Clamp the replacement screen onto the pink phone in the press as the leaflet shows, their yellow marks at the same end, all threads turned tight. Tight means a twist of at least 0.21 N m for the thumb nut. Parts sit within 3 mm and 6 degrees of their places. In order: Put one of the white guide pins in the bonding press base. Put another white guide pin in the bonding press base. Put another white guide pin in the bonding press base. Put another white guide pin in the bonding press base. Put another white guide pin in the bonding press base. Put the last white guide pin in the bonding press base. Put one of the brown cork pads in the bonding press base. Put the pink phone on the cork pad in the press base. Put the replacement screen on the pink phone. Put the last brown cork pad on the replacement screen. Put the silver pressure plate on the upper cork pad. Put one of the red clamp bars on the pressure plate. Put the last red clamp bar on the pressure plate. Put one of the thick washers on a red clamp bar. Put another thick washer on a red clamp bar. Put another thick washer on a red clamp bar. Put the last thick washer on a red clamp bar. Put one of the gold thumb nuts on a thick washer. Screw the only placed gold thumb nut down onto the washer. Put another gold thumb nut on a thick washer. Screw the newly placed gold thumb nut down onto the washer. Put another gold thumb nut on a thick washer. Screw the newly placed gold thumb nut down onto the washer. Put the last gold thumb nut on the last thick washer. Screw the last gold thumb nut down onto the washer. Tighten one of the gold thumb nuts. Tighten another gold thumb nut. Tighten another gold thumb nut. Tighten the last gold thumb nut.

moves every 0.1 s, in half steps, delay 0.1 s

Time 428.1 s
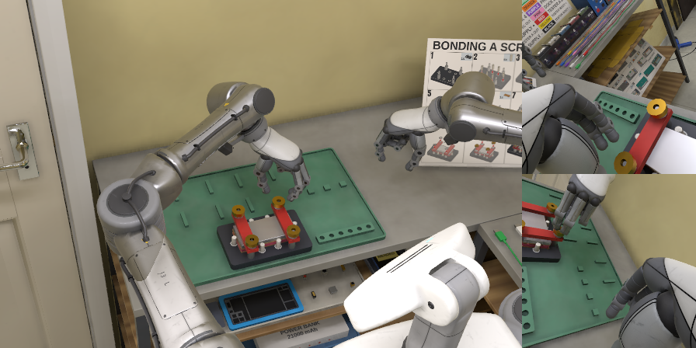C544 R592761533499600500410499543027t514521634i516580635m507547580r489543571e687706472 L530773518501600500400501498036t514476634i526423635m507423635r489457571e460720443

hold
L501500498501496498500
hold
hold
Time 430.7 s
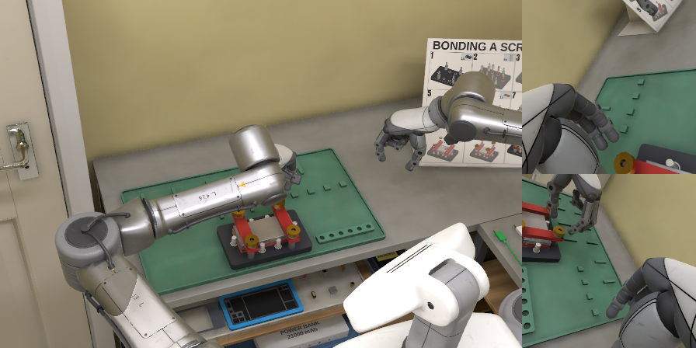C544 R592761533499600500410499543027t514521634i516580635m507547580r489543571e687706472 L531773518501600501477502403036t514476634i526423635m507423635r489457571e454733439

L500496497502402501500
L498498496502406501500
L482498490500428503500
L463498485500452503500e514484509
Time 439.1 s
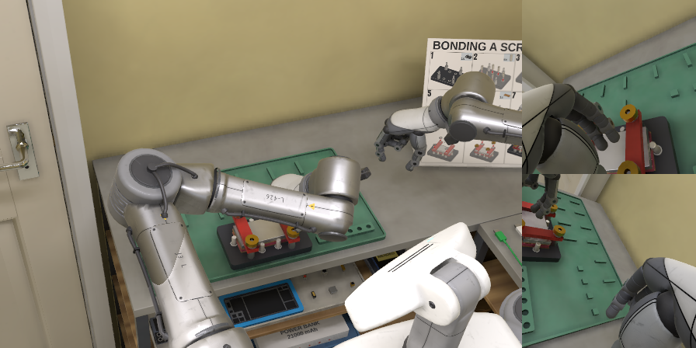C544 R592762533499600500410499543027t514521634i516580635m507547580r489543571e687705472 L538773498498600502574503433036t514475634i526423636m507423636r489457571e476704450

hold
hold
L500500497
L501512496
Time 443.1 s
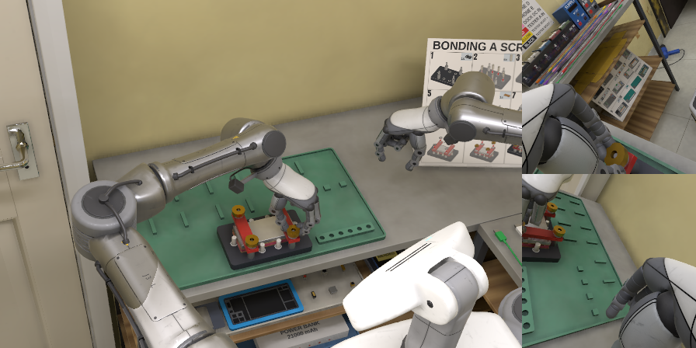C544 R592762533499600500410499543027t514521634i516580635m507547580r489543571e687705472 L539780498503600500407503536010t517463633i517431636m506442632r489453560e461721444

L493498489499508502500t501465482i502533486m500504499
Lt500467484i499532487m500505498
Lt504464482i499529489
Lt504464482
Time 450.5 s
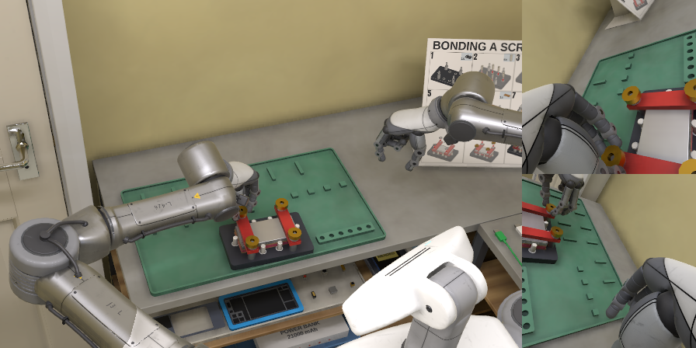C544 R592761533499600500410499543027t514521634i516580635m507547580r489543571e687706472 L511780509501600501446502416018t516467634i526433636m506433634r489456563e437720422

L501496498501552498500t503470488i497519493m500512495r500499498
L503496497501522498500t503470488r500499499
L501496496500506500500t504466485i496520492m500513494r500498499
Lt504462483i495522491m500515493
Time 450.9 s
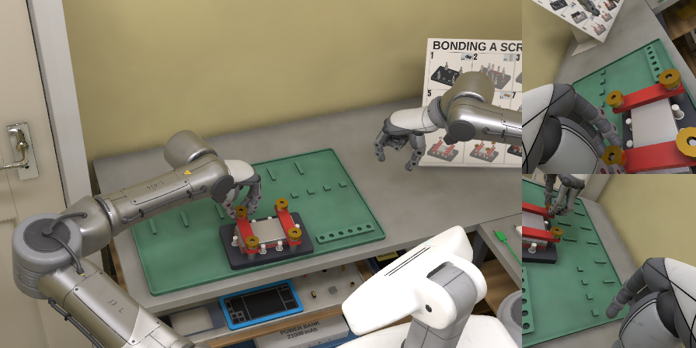C544 R592762533500600500410499543027t514521634i516580635m507547580r489543571e687706472 L511780509502600501422502438016t516466634i527433636m506434634r489454560e439719423

L503496497t505459480i494524490m500517491
L503496497500504500500t505459480
L501498498502530501500t505459479i496525489
L500498500502562501500t505459479
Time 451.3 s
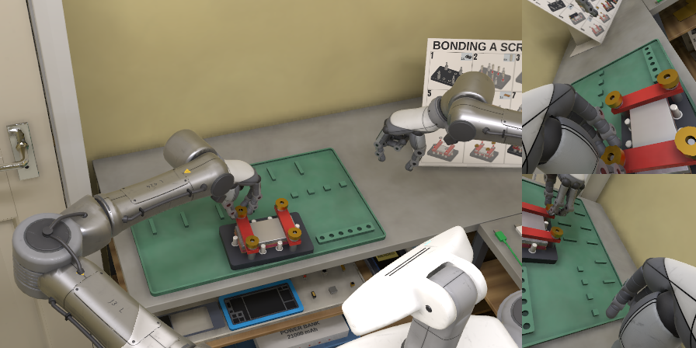C544 R592761533499600500410499543027t514521634i516580635m507547580r489543571e687706472 L511780509502600501419502441016t516466634i524432636m505434634r489453560e439720424

L501496498500558500500t505459480
L503496497498530499500t504460480i492521491m500518491e518508520
L504496495500508500500t504460480
Lt505460480i491520491
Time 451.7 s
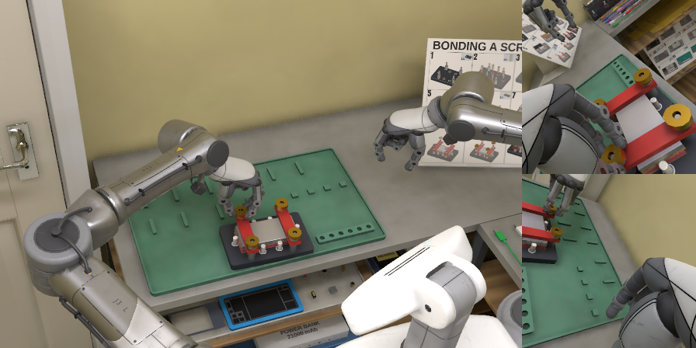C544 R592762533500600500410500543027t514521634i516580635m507547580r489543571e687706472 L511780509502600500405502468014t516465634i531437635m505434634r489453560e442722428

L503496497500502500500t505460480
L501496498500530500500t505460480i492521490
L501496498500566500500t505460480
L504496498500560500500t504460480i494523489
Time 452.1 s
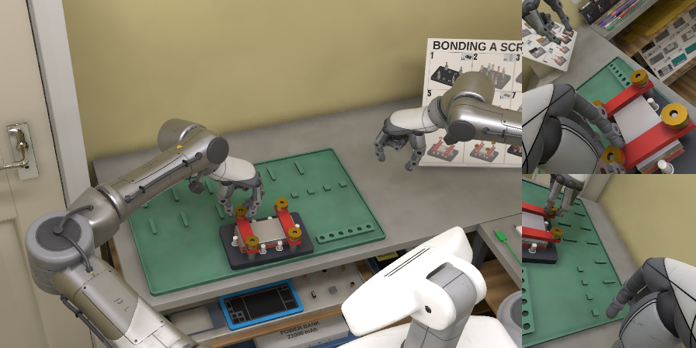C544 R592761532500600500410499543027t514521634i516580635m507547580r489543571e687706472 L511780509502600500403502476014t516465634i527435635m503434634r489453560e443723429

L504496498500528500500t504461480i496525489m503518491
L504496498t504460480
Lt504460480
L504496495500504500500t504460480
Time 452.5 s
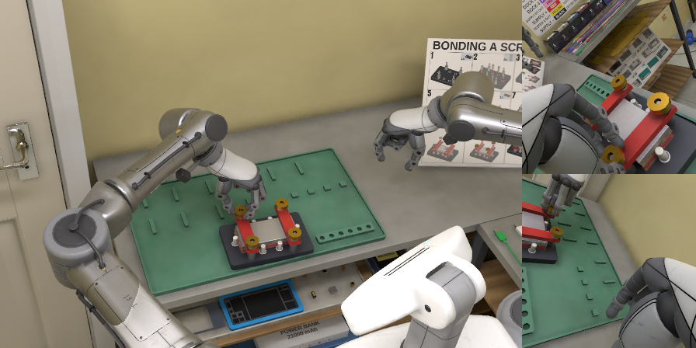C544 R592762533500600500410499543027t514521634i516580635m507547580r489543571e687706472 L511780510503600500400503502014t516465634i530436635m504434634r489453560e448727434

L504496495502532501500t504460480
L504496495500568503500t504460480e565508556
L504496495499562502500t504460480i490523489
L504496495500530500500t504460480
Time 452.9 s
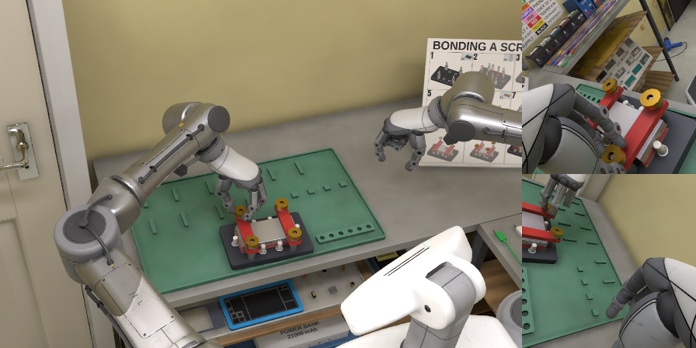C544 R592761533499600500410499543027t514521634i516580635m507547580r489543571e687706472 L511780510502600499405502530014t516466634i532436635m505434634r489453560e456728441

L504496493500510500500t504460480i489522489
Lt504460480
L505496494499506502500t505460480i492516493
L505496504500530503500t505460479
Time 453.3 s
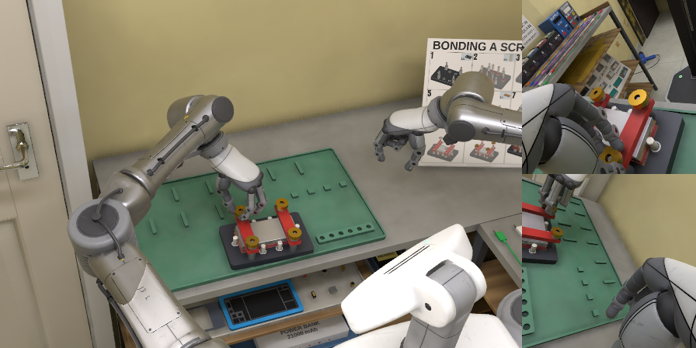C544 R591761532500600500410499543027t514521634i516580635m507547580r489543571e687706472 L511779508503600499407503537010t516463633i521444632m505430635r489453560e457728441

L502498507502564501500t504469483i500509497m500520490
L499498507500558500500t502474485i497515494m499517492
L502498507500526500500t502475486i497517493
L503498505t502475485i498520491m498516492
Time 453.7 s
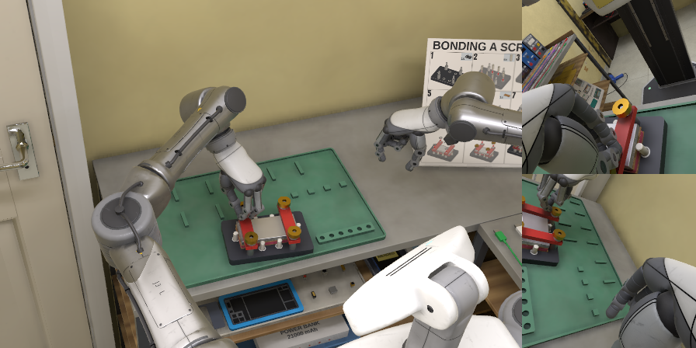C544 R592761532499600500410499543027t514521634i516580635m507547580r489543571e687706472 L511779508502600498425503566000t519447629i523440634m506439633r489453560e467729448

Lt502475485m500517491
L503498505500500503500t503474484
Re496504505 L496500505502526504500t502479488i491517493m503516492e539488519
L493500505502562501500t501483489e574468532
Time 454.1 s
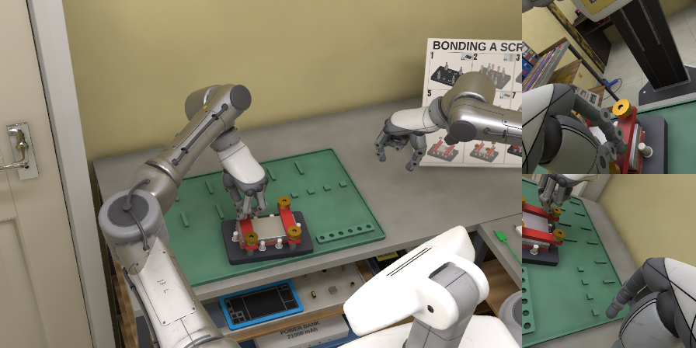C544 R592761532499600500410499543027t514521634i516580635m507547580r489543571e687706472 L512779509502600498428503569000t521438625i531444633m503442632r489453560e470728450

L493498505502556501500t501484490m502515492e568466530
L495496503500526503500t501483489i490517492m501515493
Lt501482489i490517492m500515492
Lt501482489i490518492
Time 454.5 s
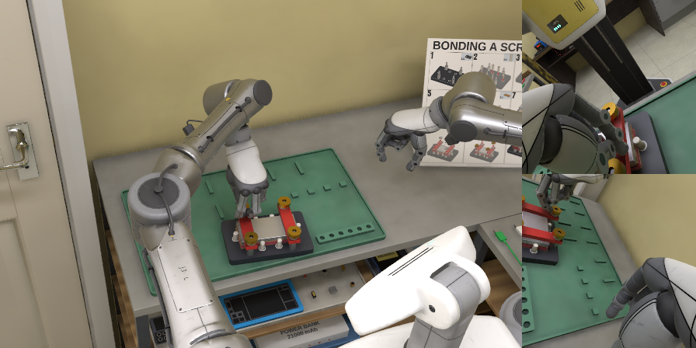C544 R592762533499600500410499543027t514521634i516580635m507547580r489543571e687707472 L512779509502600497453503588000t521438626i531445634m507444632r489453560e478724453

Lt502489493i492515495m498512494r499499498
Lt501497497i493512496m499508496
L498498496500500500500t499503500i494509498m498505498r500499498
L497500497t498510503i496504499m497501500r500499498
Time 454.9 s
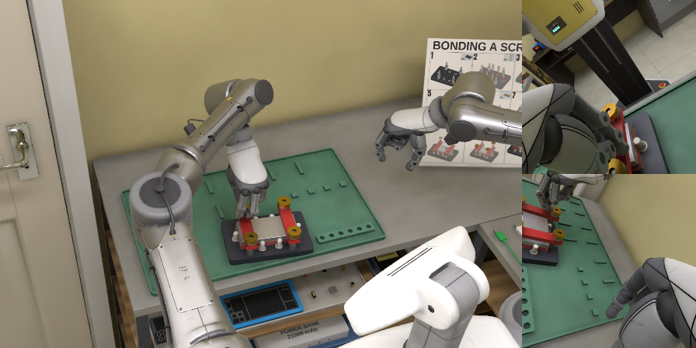C544 R592761533499600500410499543027t514521634i516580635m507547580r489543571e687706472 L513779509502600497454503589000t521439626i531444635m509445633r489453559e478723453

Lt497515504i498502499m499497502r500499499
Lt497514504r500501502
Lt498513504i499500500r500502505
L495498496i499500500
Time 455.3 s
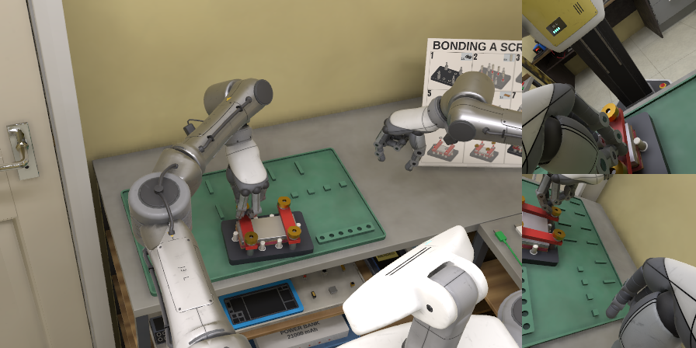C544 R592761533499600500410499543027t514521634i516580635m507547580r489543571e687706472 L513779509503600497454504589000t520445627i529444636m506443634r489453559e478724453

L494492498t498512505i498500500m501499500r500502505
L496488499t497513506i498498501m501498501r500501506
L496480499t498512506i498497501m500497501r500501506e512486505
L496476499t497515505i500493501m500494501r500501506e512480502
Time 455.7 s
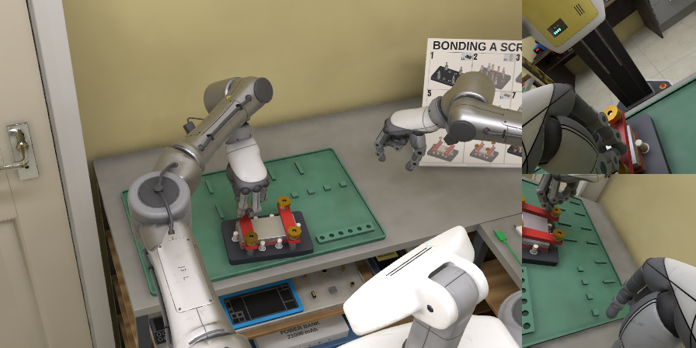C544 R592761533499600500410499543027t514521634i516580635m507547580r489543571e687706472 L513777509503600497454504589000t519452630i528440637m507441635r489456567e478722453

L497478497t497514502i500491499m500492500e512484505
L498482496500486500500t498511501i499490499m500490500
L497490495502446501500t498509500i499490499m500490500
L497496495502410501500t499507500i498491499m500491500e413496457
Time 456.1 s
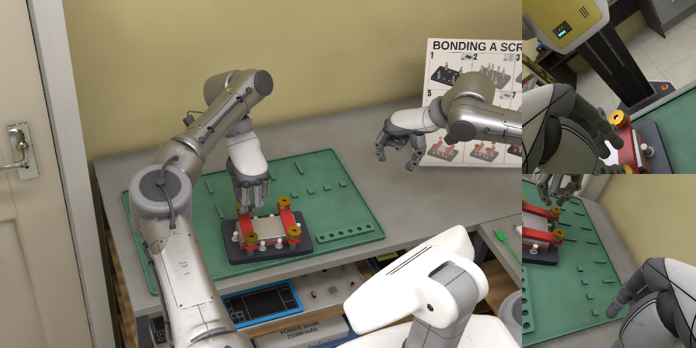C544 R592762533499600500410499543027t514521634i516580635m507547580r489543571e687706472 L513773509502600498446503584022t515469634i527430636m507431635r489457571e473719451

L494498495501394498500t499505500m500494500e398486442
L497498495501392498500e401480434
L498496496501392498500
L499496494503406497500e430464434
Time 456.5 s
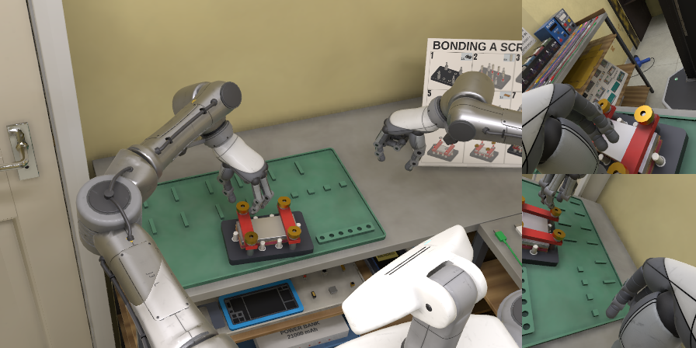C544 R592761533499600500410499543027t514521634i516580635m507547580r489543571e687706472 L512773509501600500402501522036t514475634i525423635m507423636r489457571e452714436

L499496494504446495500
hold
hold
hold
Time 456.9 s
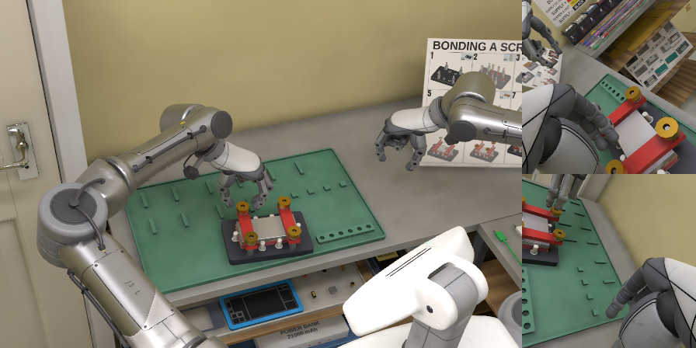C544 R592761533499600500410499543027t514521634i516580635m507547580r489543571e687706472 L512773509503600502401503488036t514475634i525423635m507423636r489457571e447710431

hold
L500498497500500500500
L500498497e499524504
Le492554504
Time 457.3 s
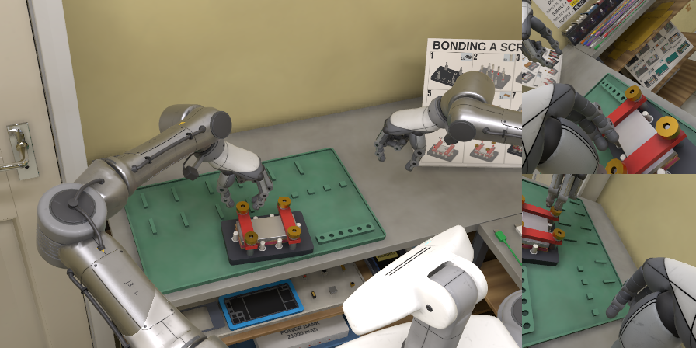C544 R592761533499600500410499543027t514521634i516580635m507547580r489543571e687706472 L512773509503600502401503488036t514475634i525423635m507423636r489457571e447711431

Le490568502
Le495570503
Le499576507
Re496500505 Le505576507
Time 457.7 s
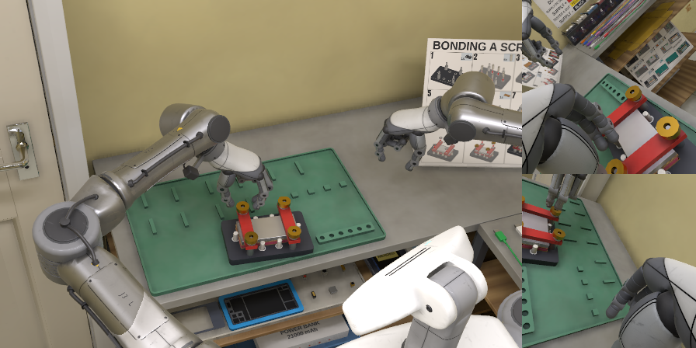C544 R592762533499600500410499543027t514521634i516580635m507547580r489543571e687706472 L512773509503600502401503488036t514475634i525423635m507423636r489457571e445726431

Le509568508
hold
hold
hold
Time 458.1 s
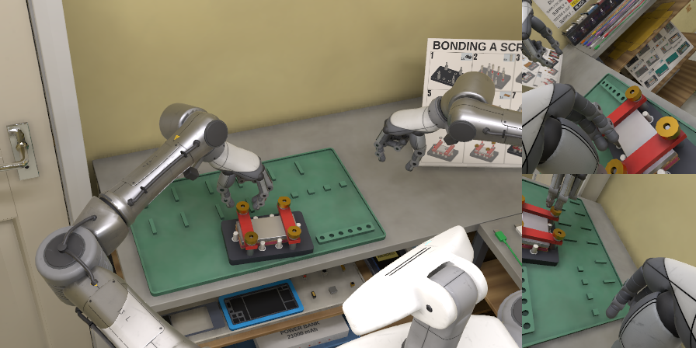C544 R592762533499600500410499543027t514521634i516580635m507547580r489543571e687706472 L512773509503600502401503488036t514475634i525423635m507423636r489457571e445735432

L498500496500454500500
L497500497500410500500
L498498493502396501500
L501496496503400500500
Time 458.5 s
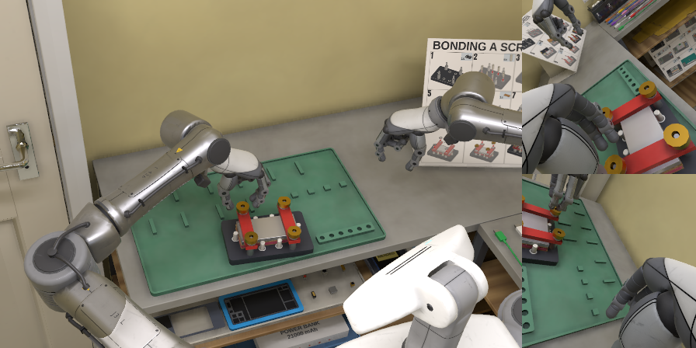C544 R592762533499600500410499543027t514521634i516580635m507547580r489543571e687706472 L512773509501600502410502457036t514475634i525423635m507423636r489457571e440733426

L503496503503422497500
L500500513501446498500
L497500516500460500500
L497498513498466499500
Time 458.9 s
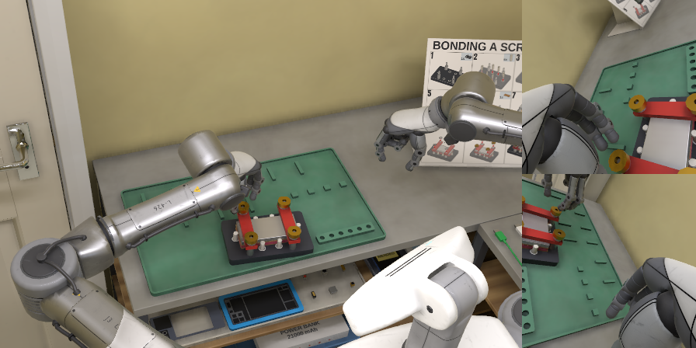C544 R592762533499600500410499543027t514521634i516580635m507547580r489543571e687706472 L512773511500600503453502412036t514475634i525423635m507423636r489457571e438733424

L498498506500480500500
hold
L500498497500498500500
hold
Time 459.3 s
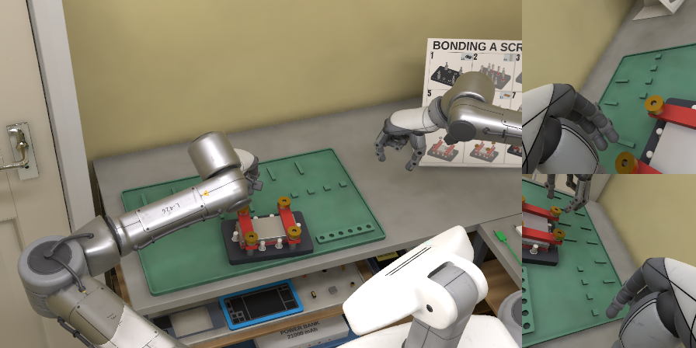C544 R592761533499600500410499543027t514521634i516580635m507547580r489543571e687706472 L511773513500600502464502407036t514475634i525423635m507423636r489457571e439733425

hold
L500512497500502500500
L503526497
L503530497
